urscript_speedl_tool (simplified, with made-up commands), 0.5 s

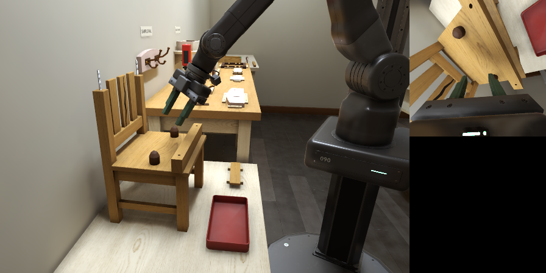R -87 237 762, -50 86 -7, 69 35 -63, 49. Base. Camera 531, 0 37 93, 100 -1 0

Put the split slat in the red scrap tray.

speedl(in_tool([-0.032, -0.048, -0.007, 0.38, -0.36, 0.48]), a=5)
rq_move(142)
set_base([0.000, 0.000, 0.000])
